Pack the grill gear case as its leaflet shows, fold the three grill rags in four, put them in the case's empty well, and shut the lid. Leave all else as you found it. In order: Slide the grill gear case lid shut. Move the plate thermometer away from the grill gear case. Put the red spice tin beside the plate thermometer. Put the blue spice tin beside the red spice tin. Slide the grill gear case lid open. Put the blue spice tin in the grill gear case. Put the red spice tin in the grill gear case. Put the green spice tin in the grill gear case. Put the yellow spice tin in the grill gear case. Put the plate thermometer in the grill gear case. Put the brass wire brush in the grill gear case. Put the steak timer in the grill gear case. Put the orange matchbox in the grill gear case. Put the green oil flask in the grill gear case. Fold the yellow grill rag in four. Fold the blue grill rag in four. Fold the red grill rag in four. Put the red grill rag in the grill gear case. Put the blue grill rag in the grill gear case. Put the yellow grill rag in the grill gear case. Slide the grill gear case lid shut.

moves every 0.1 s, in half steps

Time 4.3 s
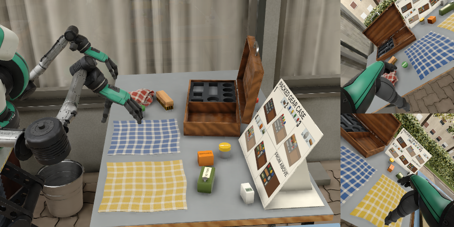C527 R454667563500600500600500506096t515488623i521606624m504606625r487607622l472604602e419635478 L420673674501600500400501494096t515512623i521394624m504394625r487393622l472396602e332680671

hold
B501503498
B505511492
B511521484
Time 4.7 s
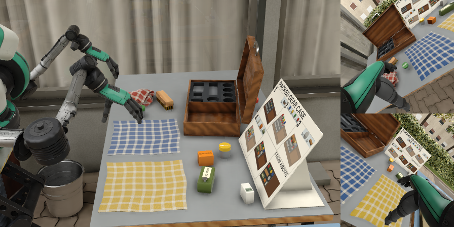C527 R454666563500600501600500504096t515488623i521606624m504606625r487607622l472604602e418635479 L422672675501600501400501495096t515512623i521394624m504394625r487393622l472396602e334680673

B518532476
L505506508 B523541470
B527549464
B530554459
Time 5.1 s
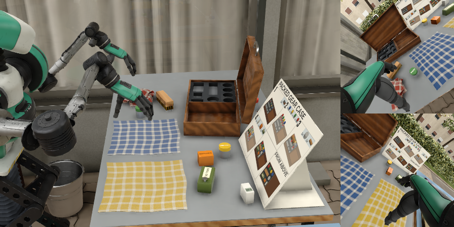C527 R464667571500600500600500495096t515488623i521606624m504606625r487607622l472604602e420635489 L442673685501600500400501504096t515512623i521394624m504394625r487393622l472396602e352680688

B533558456
B534560455
B533560455
B532558456
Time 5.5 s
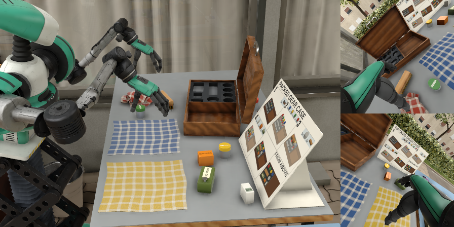C527 R478667579499600500598501482096t515488623i521606624m504606625r487607622l472604602e423635503 L471673695501600500401501517096t515512623i521394624m504394625r487393622l472396602e381680710

B530553460
B526547465
B521539471
B515529478
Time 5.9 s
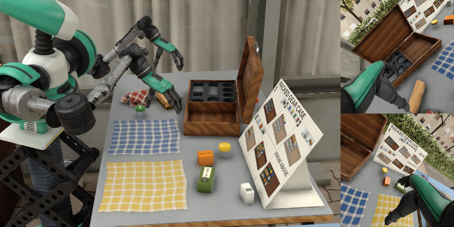C527 R489667584499600500596501473096t515488623i521606624m504606625r487607622l472604602e428635514 L493673700500600500403500526096t515512623i521394624m504394625r487393622l472396602e407680724

B510518486
B504508494
hold
hold
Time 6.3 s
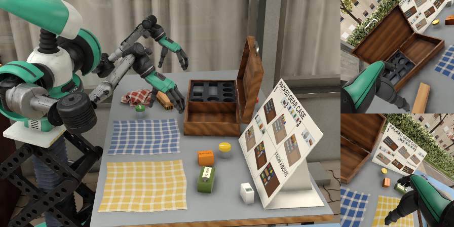C527 R490667584500600500596501471096t515488623i521606624m504606625r487607622l472604602e429635517 L496673700501600500404501528096t515512623i521394624m504394625r487393622l472396602e413680727

hold
hold
hold
hold
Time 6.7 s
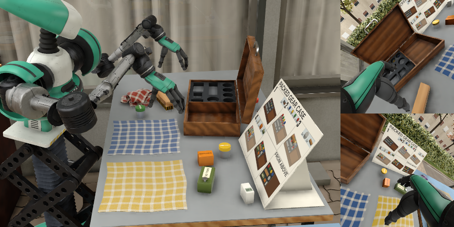C527 R491667585499600500596501471096t515488623i521606624m504606625r487607622l472604602e429635517 L496673701501600500404501528096t515512623i521394624m504394625r487393622l472396602e413680727

hold
hold
Lr500503501
Li501500500m501500500r500525500l501510505
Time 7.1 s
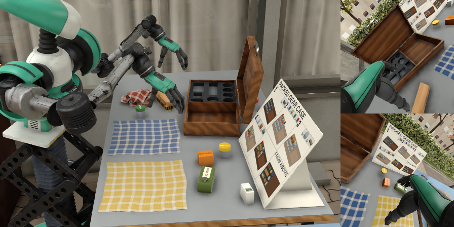C527 R490667584500600500596500471096t515488623i521606624m504606625r487607622l472604602e429635516 L496673700501600500404501528096t515512623i521394624m504394625r487395622l472396602e413680727

Li502500500m502500500r501555484l504540505
Lr502560458l507562484
Li502500500r503540446l506553457
Lr501514461l503526455
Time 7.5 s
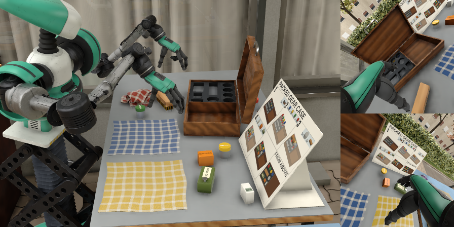C527 R490667584500600500596500471096t515488623i521606624m504606625r487607622l472604602e429635516 L496673700501600500404501528096t515512623i523395624m506394625r490460576l479461578e413680727

Lr501502483l500504472
Lr500500495l500500493
L503498499t500499500m500501500l501500498
L512490496499500497500l501500498
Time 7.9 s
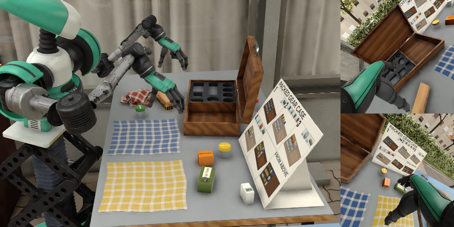C527 R490667584500600500596500471096t515488623i521606624m504606625r487607622l472604602e429635516 L497672700501600500404501528096t515512623i524395624m506394625r490460566l479462562e413680727

L522480493500498496500t500498501i500502501m500503500
L536470490498496493500
L547462488499496491500t500496501i500504501m500503500
L562452482498496489500t500494502m500501500l500499499
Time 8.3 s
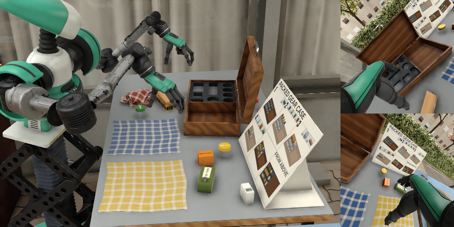C527 R490667584500600500596500471096t515488623i521606624m504606625r487607622l472604602e429635516 L505666698506600499404506526096t515509624i524398625m506397625r490460566l479461560e418674729

L570444479497494486500t500487503i500505502m500504501r500500498l500499498
L574440478497494486500t500497500i500503500m500504500r500499500l500500499
L575438476497494486500t500492501i500504501m500505500r500500499l500500499
L577438477497494486500t500504498i500500499m500501499r500500501l500500501
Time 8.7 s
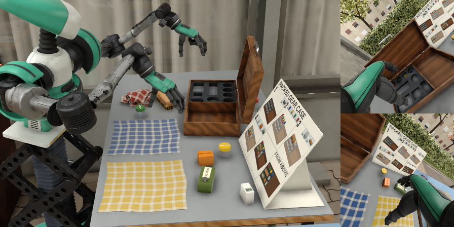C527 R491667584500600500596500471096t515488623i521606624m504606625r487607622l472604602e429635517 L521654693514599498403514522083t515500626i524402626m506402625r490460565l479461559e427658733

L574440478495494483500t500500499i500502499m500505500
L571444481495494483500t500500499m500505500
L566448482495494485500t500497500i500504500e496352492
L566454482497494486500t500496500i500505500m501504500
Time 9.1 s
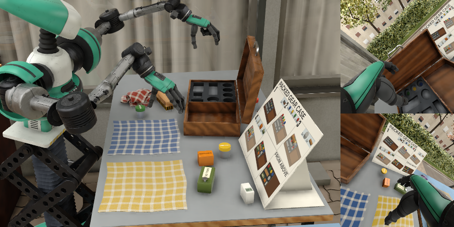C527 R490667584500600500596500471096t515488623i521606624m504606625r487607622l472604602e429635517 L535643690523597496404524517079t515500625i524405625m506407625r490460566l478461560e428628734

L568462478497496486500t500490501i500506501m500505500r500500499l501500499
L570464479497496486500t501475499i499512500m500512499r500500497l501500497
L570470479496496488500t500498500i500503500m500504500r500500501l501500500
L570476479498496489500t500501499i500502499m500503500r500500501l500500501
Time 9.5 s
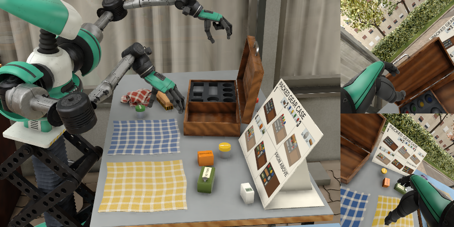C527 R491667584500600500596500471096t515488623i521606624m504606625r487607622l472604602e429636517 L549636685531595496406531514057t516486625i523414626m506415625r490460565l479461558e434611726

L572482478498496489500t499501499i500501499m500503500
L573486476499496487500t500489499i500505500m500507500r500500498l500500499
L575490476499498487500t500497500m500505500r500500501l500501500
L579494476498498489500t500499500i500505500m500503500r500500501
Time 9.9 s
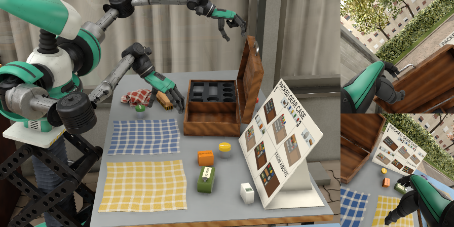C527 R490667584500600500596500471096t515488623i521606624m504606625r487607622l472604602e429636517 L565633681538592496408538512049t515483624i523418625m506420625r490460565l479461559e443605716

L581498477498496489500t500495500i500504500m500503500r500500501l501500500
L572500478498496489500t501483497i500508499m500508498r500500497l500499498
L558500481499498491500t500498500i500504500m500504500r500499500l500499500
L543498488498498493500t500498500i500503500m500503500r500500499
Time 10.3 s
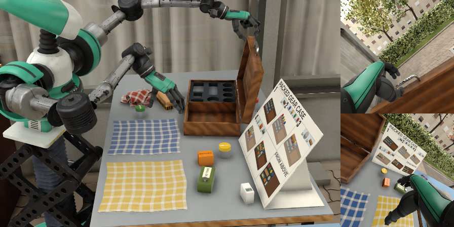C527 R491667584500600500596500471096t515488623i521606624m504606625r487607622l472604602e429636517 L579632676543590495411544510035t516475623i523424625m506426624r490460565l479461558e454605705

L529498491t499508501m500499501r500500502
L514500497
L504500500501500498500
L499500502
